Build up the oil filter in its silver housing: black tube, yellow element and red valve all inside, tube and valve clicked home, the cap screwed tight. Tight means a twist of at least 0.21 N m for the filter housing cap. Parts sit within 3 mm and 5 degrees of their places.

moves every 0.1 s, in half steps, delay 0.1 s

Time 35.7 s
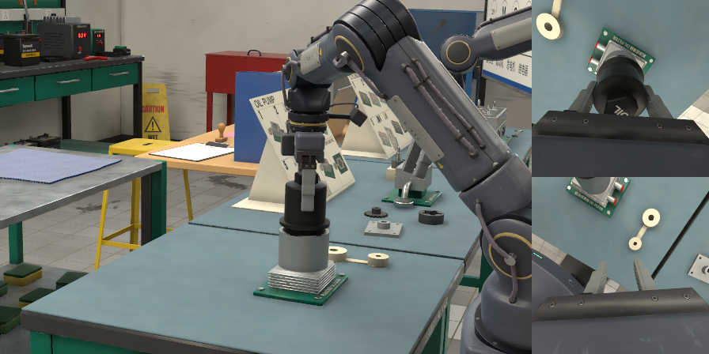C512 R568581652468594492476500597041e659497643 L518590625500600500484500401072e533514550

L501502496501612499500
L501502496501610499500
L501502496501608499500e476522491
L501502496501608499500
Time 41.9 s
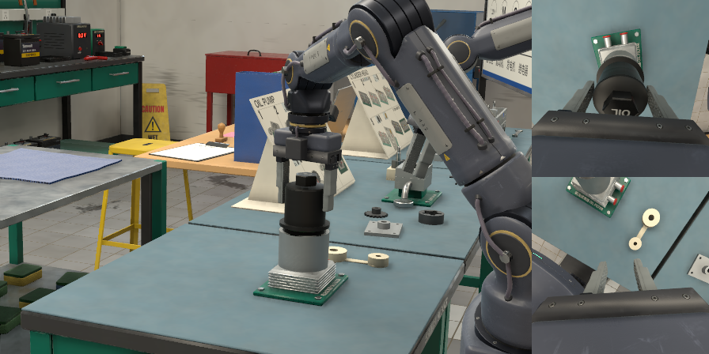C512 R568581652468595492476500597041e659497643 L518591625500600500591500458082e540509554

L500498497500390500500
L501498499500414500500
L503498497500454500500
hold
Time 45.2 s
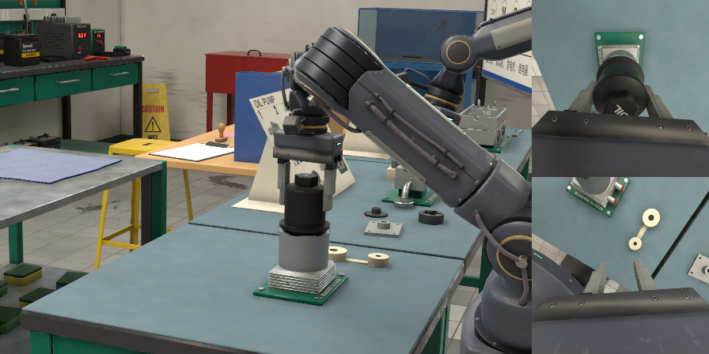C512 R568581652468594492476500597041e659497643 L518591625500600500422500563072e521526547

L500500494500610500500
L500500494500610500500e480530498
L498500496500608500500
L498500496500610500500
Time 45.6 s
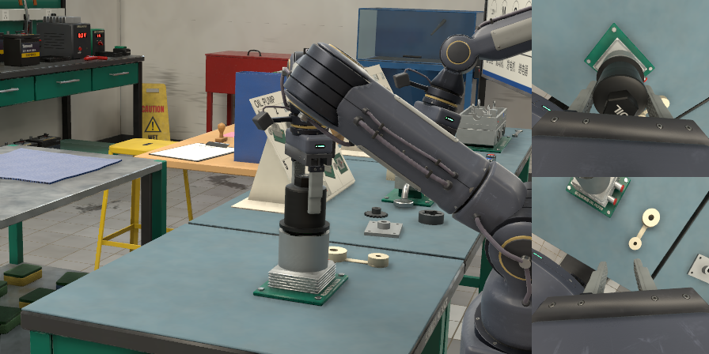C512 R568581652468594492476500597041e659497643 L518591625500600500491500600072e518531546

L498500496500608500500e483528501
L500500497500610500500
L500500497500608500500
L500500497500608500500e486526503
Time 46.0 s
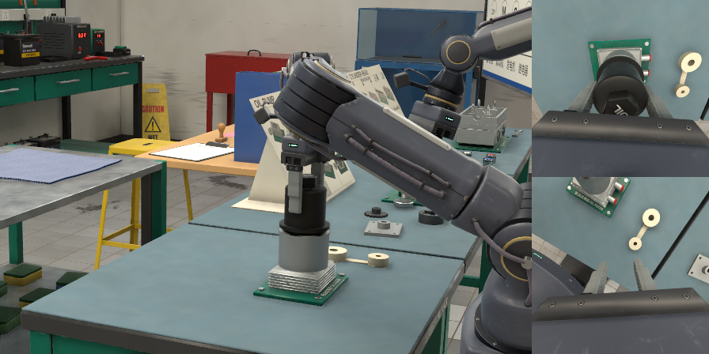C512 R568581652468594492476500597041e659497643 L518591625500600500565500576072e515536547

L500500497500608500500
L500500497500608500500e486528503
L500500497500586500500
L500498497500542500500
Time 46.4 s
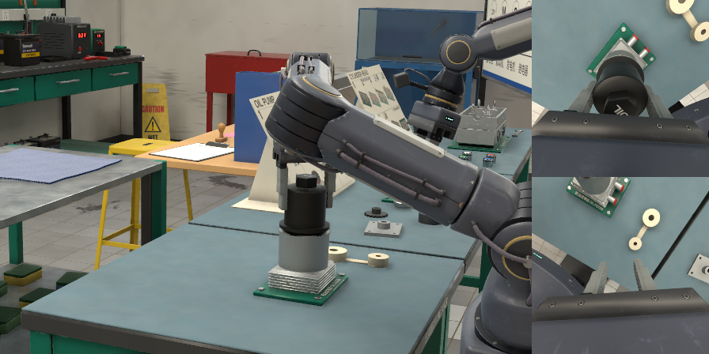C512 R568581652468594492476500597041e659497643 L518591625500600500599500513072e512541547

hold
hold
L501498499500500500510
hold
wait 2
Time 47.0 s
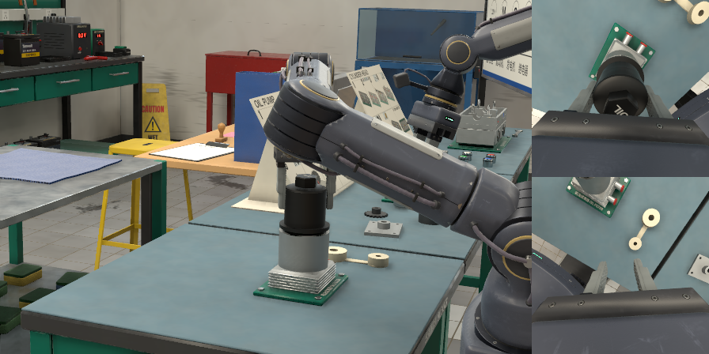C512 R568581652468595492476500597041e659497643 L518591625500600500600500508077e512542547

L501500499500492500500
L501500499500456500500
L501498499500416500500e508484497
L501498499500394500500
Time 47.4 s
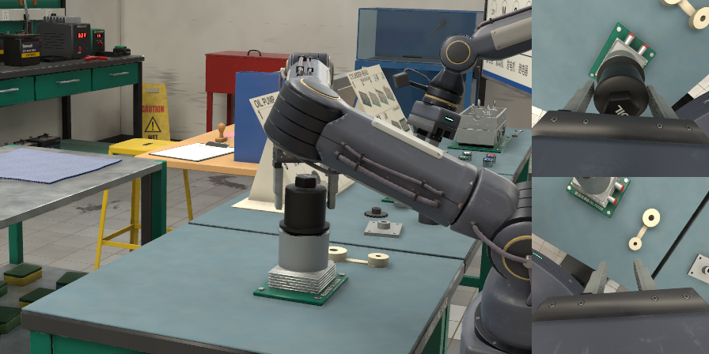C512 R568581652468595492476500597041e659497643 L517592625501600500596500528082e513540547

L501498499500390500500
L501498499500392500500e510478498
L503498497500390500500
L501500499500390500500
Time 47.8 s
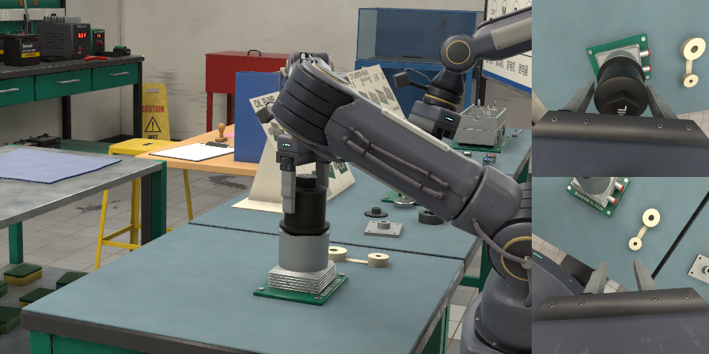C512 R568581652468594492476500597041e659497643 L517592625501600500547500588082e515535546

L501498499500390500500e516476501
L501498499500390500500
L501498499500390500500e514478502
L503498500500392500500
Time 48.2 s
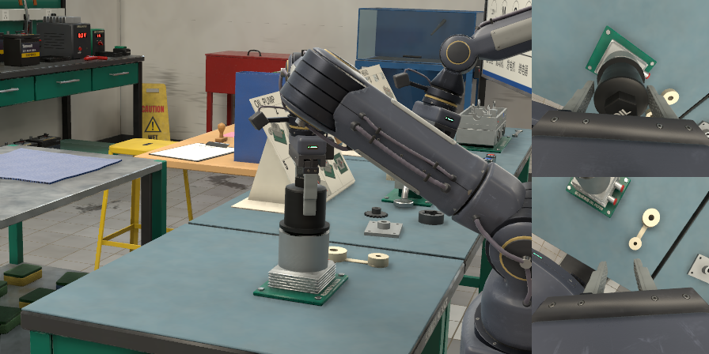C512 R568581652468595492476500597041e659497643 L517592625500600500469500595082e519529546

L501498499500392500500
L501498499500390500500e517478505
L501498499500388500500
L501500499499390499500
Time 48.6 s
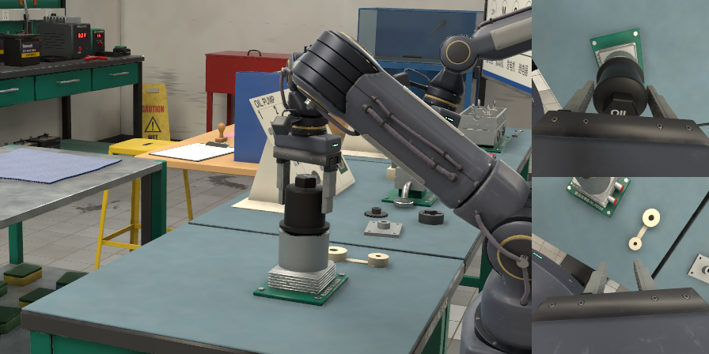C512 R568581652468595492476500597041e659497643 L518592625500600500411500545082e523524547

L501498499500390500500e517480505
L501498499500392500500
L503498497500390500500
L501498499500390500500
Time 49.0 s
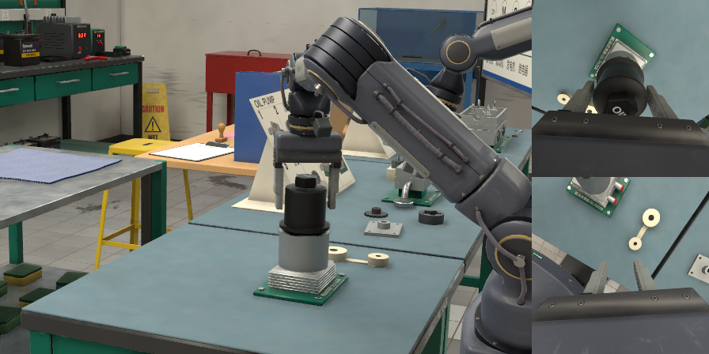C512 R568581652468595492476500597041e659497643 L518592625500600500405500468082e527519548

L501498499500390500500e519482506
L501498499500390500500
L501498499500388500500
L501498499500392500500
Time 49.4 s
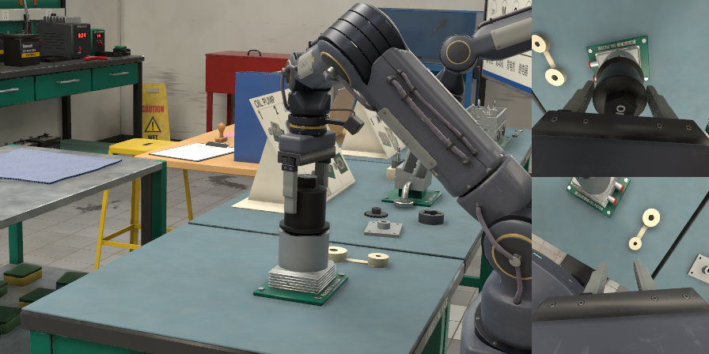C512 R568581652468595492476500597041e659497643 L518592625500600500456500410082e532515550

L501498499500390500500e519486506
L501500499500390500500
L500500497500392500500
L501498499500390500500
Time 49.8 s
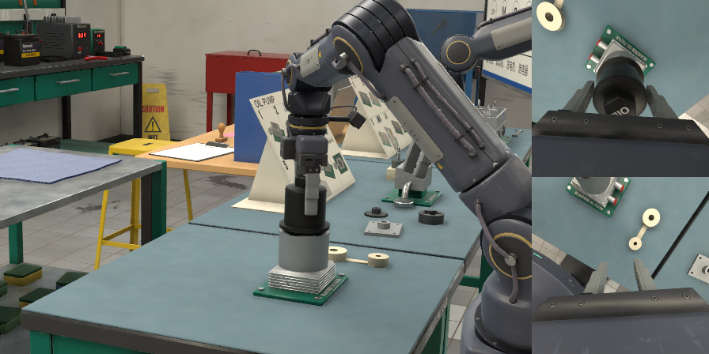C512 R568581652468595492476500597041e659497643 L518592625500600500534500406082e536512552

L503498497500390500500
L501498499500390500500e517488508
L501498499500390500500
L501498499501390501500
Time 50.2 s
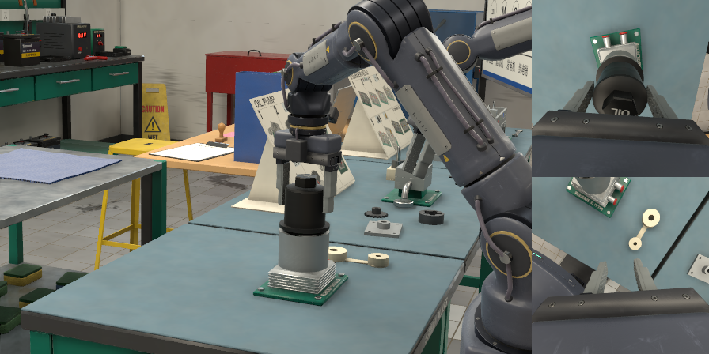C512 R568581652468594492476500597041e659497643 L518592625501600500591499459082e540509554

L501498499501400501500
L501498499500436500500
L501498499500476500500
hold
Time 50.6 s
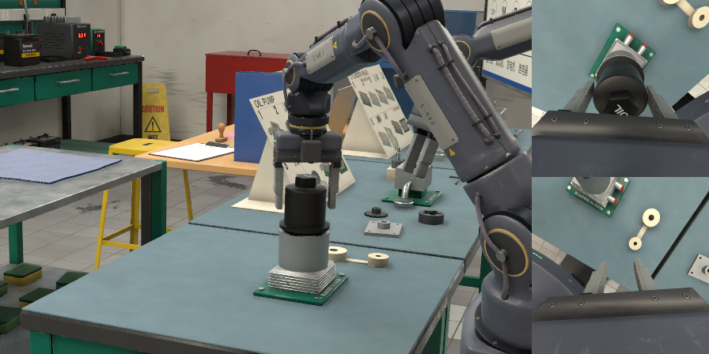C512 R569581652468595492476500597041e659497643 L518591625500600500599500516082e544507555

L501498499500500500486
hold
L501500499
hold
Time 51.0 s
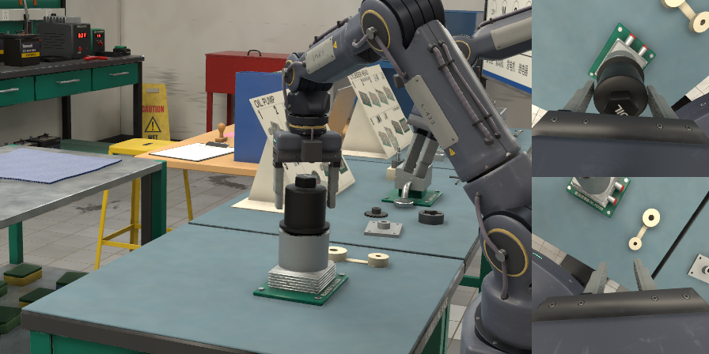C512 R568581652468595492476500597041e659497643 L518591625500600500599500516076e544507556

hold
hold
L500498497500508500500
L500500497500544500495
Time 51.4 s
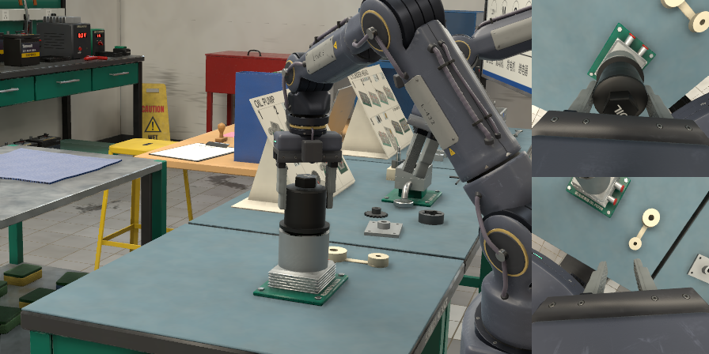C512 R568581652468594492476500597041e659497643 L518591625501600500599499514072e544507555

L500500497500584500500e478512488
L500500497501606501500
L500500497501608501500
L501500499501608501500
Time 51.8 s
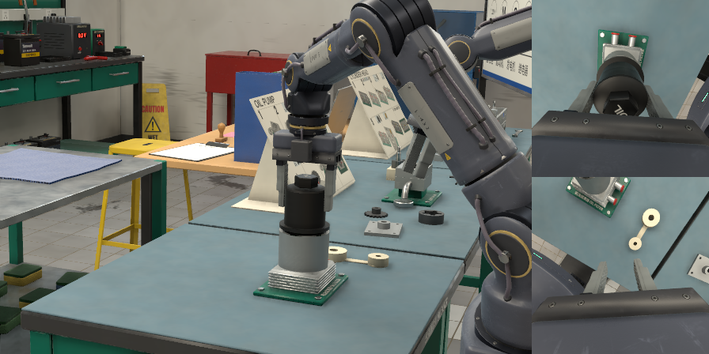C512 R568581652468594492476500597041e659497643 L518592625500600500586500449072e540509553

L501500499501610501500e474516487
L501500499501610501500
L501500499501610501500
L503500497501610499500
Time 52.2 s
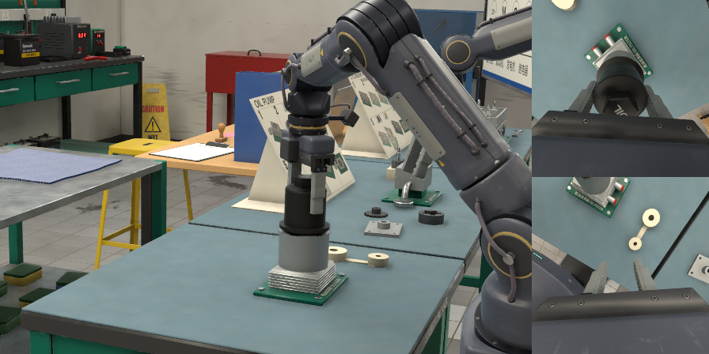C512 R568581652468594492476500597041e659497643 L518592625500600500524500403072e535513551

L503500497501610499500e475520488
L503500497501608499500
L501500496503612500500
L501500496501612499500
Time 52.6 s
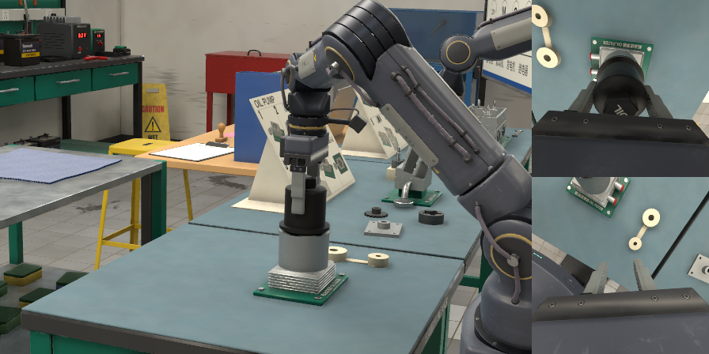C512 R568581652468594492476500597041e659497643 L518592625500600500447500415072e530516549

L501500496501610499500e474524490
L501500496501608499500
L501500496501608499500
L501500496501608499500e477524492
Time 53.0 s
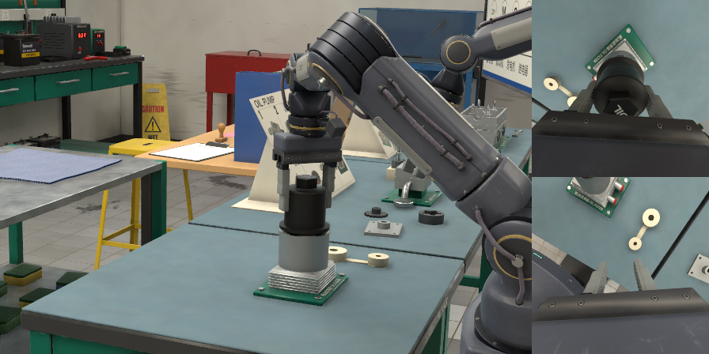C512 R568581652468594492476500597041e659497643 L518592625500600500402500478072e526520548

L501500496501610499500
L501500496500610500500
L501500496500608500500e479528497
L501500496500610500500
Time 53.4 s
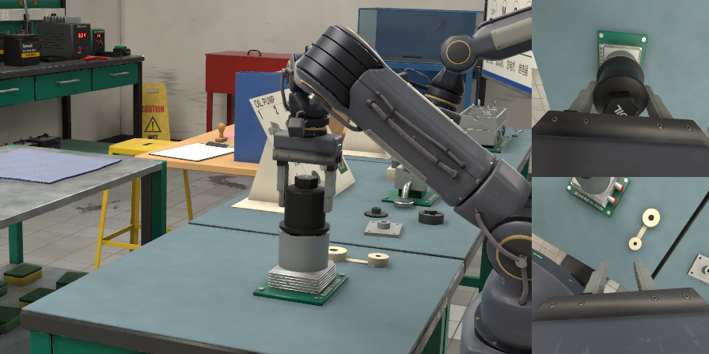C512 R568581652468594492476500597041e659497643 L518592625500600500417500555072e522526547

L501500496500608500500
L501500496500608500500e480526498
L501500496500610500500
L500500497500610500500
